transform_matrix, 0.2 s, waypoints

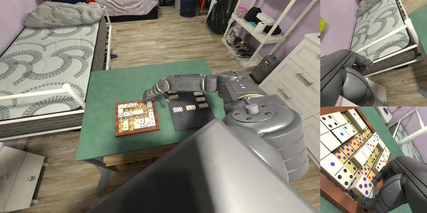R 515 -238 777, 17 -8 -98, 42 91 -1, 14, tips 13 20 104, 13 57 105, 6 37 53, -8 35 47, -18 35 43. L 434 364 1134, 0 0 -100, -100 0 0, 81, tips 13 10 103, 18 -89 104, 3 -90 105, -11 -90 102, -24 -88 86. Base. Head -35 57. Camera 111 -39 1416, 45 -31 -84, -57 -82 0
right matrix: -0.893 0.419 0.167 0.515 0.410 0.908 -0.084 -0.238 -0.187 -0.006 -0.982 0.777; gripper: 0.014; thumb: 0.013 0.020 0.104; index: 0.013 0.057 0.105; middle: 0.006 0.037 0.053; ring: -0.008 0.035 0.047; little: -0.018 0.035 0.043
left matrix: 0.000 -1.000 -0.002 0.434 -1.000 0.000 -0.001 0.364 0.001 0.002 -1.000 1.134; gripper: 0.081; thumb: 0.013 0.010 0.103; index: 0.018 -0.089 0.104; middle: 0.003 -0.090 0.105; ring: -0.011 -0.090 0.102; little: -0.024 -0.088 0.086
base: 0.000 0.000 0.000
head: -0.605 0.993

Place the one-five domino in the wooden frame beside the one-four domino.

right matrix: -0.892 0.419 0.167 0.516 0.411 0.908 -0.084 -0.242 -0.187 -0.006 -0.982 0.771; gripper: 0.000; thumb: 0.013 0.031 0.101; index: 0.014 0.046 0.102; little: -0.018 0.034 0.044
left matrix: 0.000 -1.000 -0.001 0.434 -1.000 0.000 0.000 0.364 0.000 0.001 -1.000 1.135
